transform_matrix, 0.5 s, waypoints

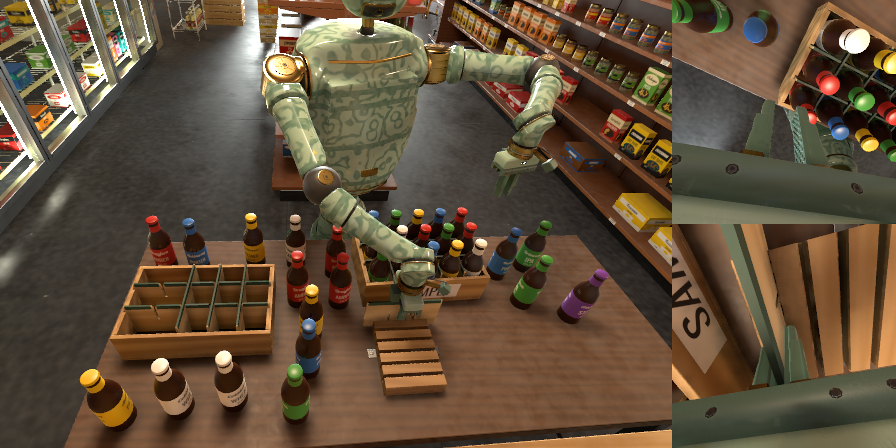R 530 -87 61, -1 0 -100, 94 -34 0, 4. L 422 270 311, 0 0 -100, -11 -99 0, 20. Base. Camera 961 -542 898, -66 35 -66, 42 90 6
right matrix: 0.342 0.940 -0.006 0.530 0.940 -0.342 -0.004 -0.087 -0.006 -0.004 -1.000 0.061; gripper: 0.004
left matrix: 0.994 -0.105 0.001 0.422 -0.105 -0.994 0.002 0.270 0.001 -0.002 -1.000 0.311; gripper: 0.020
base: 0.000 0.000 0.000

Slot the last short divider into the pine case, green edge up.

right matrix: 0.358 0.934 -0.001 0.528 0.934 -0.358 -0.002 -0.092 -0.002 0.000 -1.000 0.178; gripper: 0.000
left matrix: 0.994 -0.105 0.001 0.422 -0.105 -0.994 0.002 0.270 0.000 -0.002 -1.000 0.311
